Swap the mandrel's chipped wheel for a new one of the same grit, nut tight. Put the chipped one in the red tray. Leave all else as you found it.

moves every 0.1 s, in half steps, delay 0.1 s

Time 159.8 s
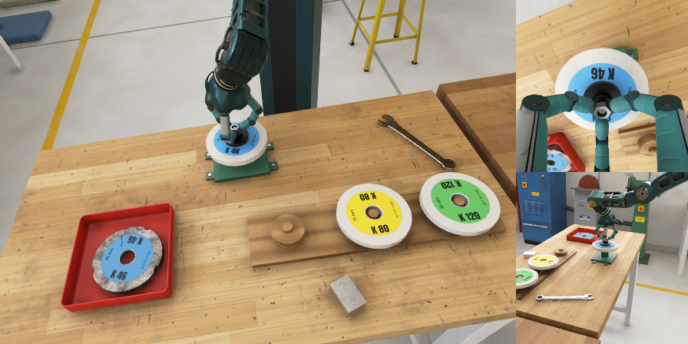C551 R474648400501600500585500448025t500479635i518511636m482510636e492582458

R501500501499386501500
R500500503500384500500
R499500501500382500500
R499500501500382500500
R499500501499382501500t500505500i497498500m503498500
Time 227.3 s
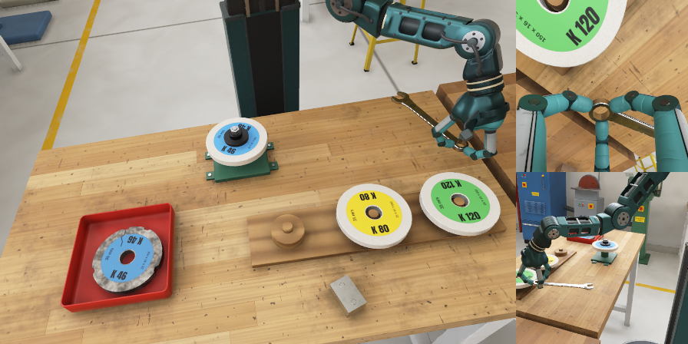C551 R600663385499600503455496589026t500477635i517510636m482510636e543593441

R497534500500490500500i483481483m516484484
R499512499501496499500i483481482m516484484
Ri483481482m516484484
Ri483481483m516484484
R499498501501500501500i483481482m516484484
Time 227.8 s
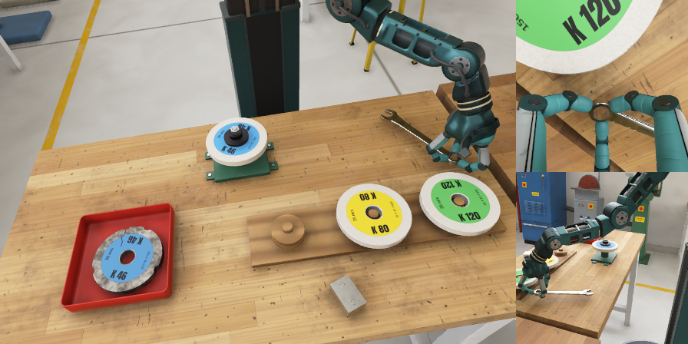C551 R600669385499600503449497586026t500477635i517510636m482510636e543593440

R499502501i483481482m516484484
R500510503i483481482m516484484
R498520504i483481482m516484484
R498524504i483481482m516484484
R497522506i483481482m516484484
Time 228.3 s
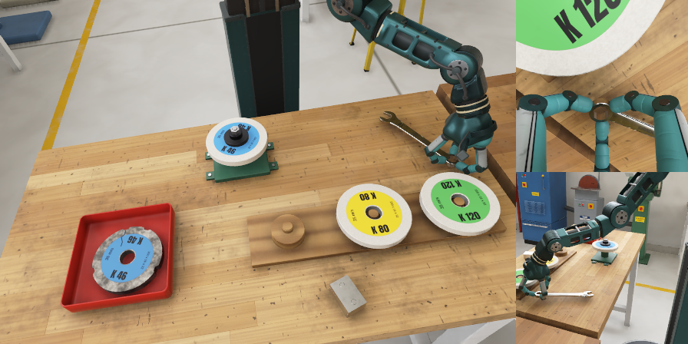C551 R599673386499600503449497586026t500477635i517510636m482510636e544592440

R498520504i483481482m516484484
R498514504i483481482m516484484
R499506501t500518488i483481482m516484484
Rt500510495i490491493m509492493
Rt500500499i499500500m501500500
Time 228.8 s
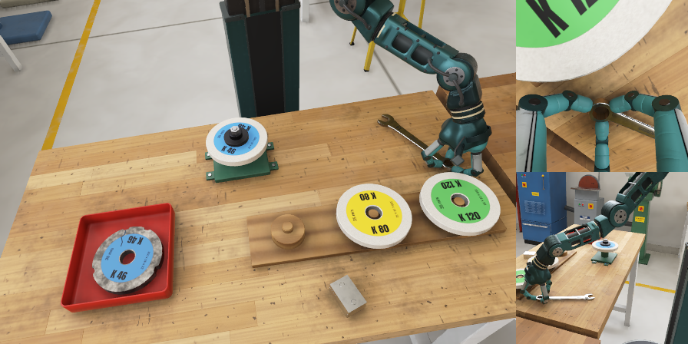C551 R599676387499600503449497586026t500477636i517510636m482510636e544591439

R500500500t500499500i501500500m499500500
Rt500498500i501501500m498501500
Rt500498500i502501500
Rt500498500i502501500m498501500
Rt500494500i508504500m494503500
Rt500496500
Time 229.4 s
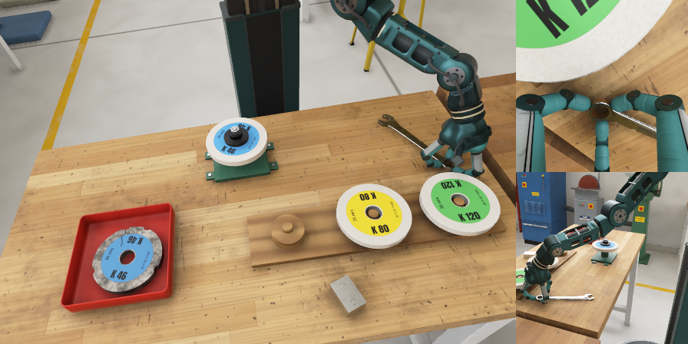C551 R599676386499600503449497586033t500473636i520512637m479512636e545591439

Ri504503499
hold
hold
hold
R500488500
R500472500
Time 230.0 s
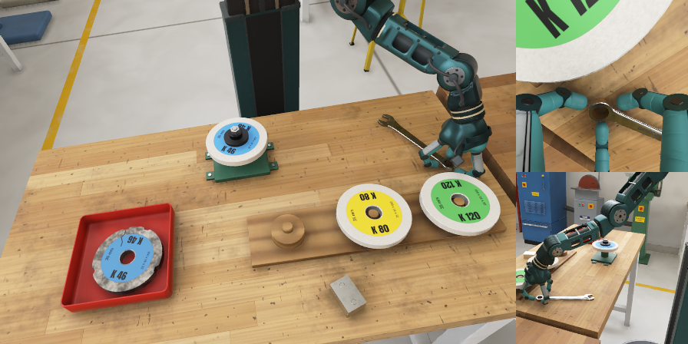C551 R599676386499600503449497586043t500470636i526515636m475515636e545591439

R500450500
R500430500497500500500
R500412500
R499404501497500500500
R500402500499500499500
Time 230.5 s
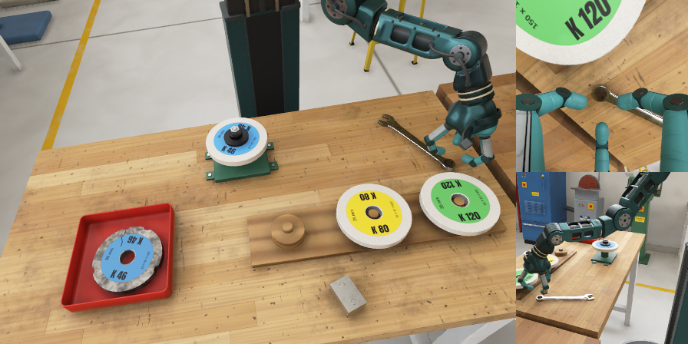C551 R599659386499600502449498586043t500470636i526515636m475515636e540596443

R500410500499500499500
R499430499
R500456500
R500478500
hold
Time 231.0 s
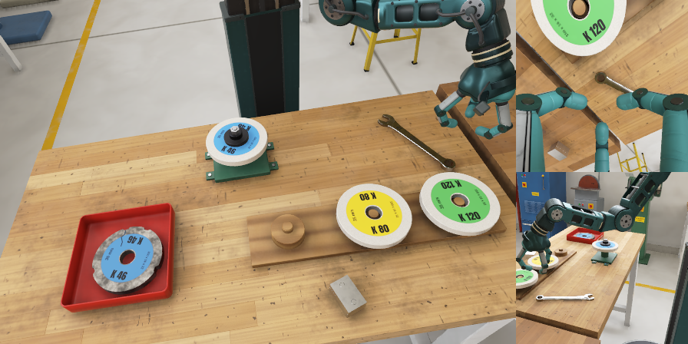C551 R599641387500600500449500586043t500470636i526515636m475515636e540596443

hold
hold
hold
hold
hold
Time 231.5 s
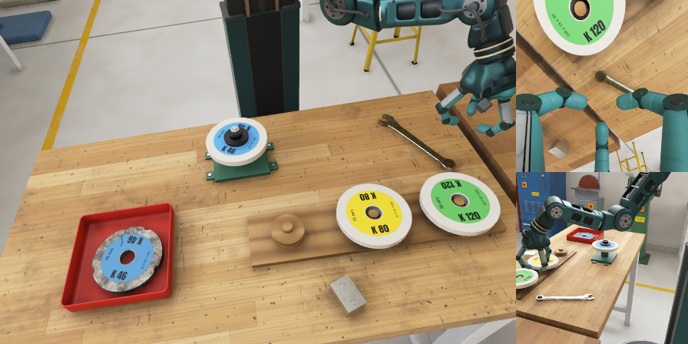C551 R599641387500600501449500586043t500470636i526515636m475515636e540596443

hold
hold
hold
hold
hold
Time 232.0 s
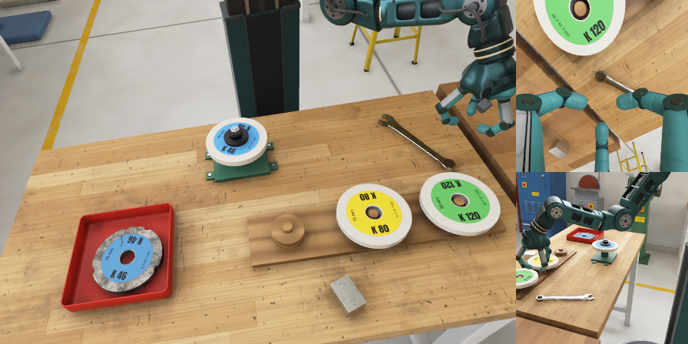C551 R599641387500600501449500586043t500470636i526515636m475515636e540596443

done
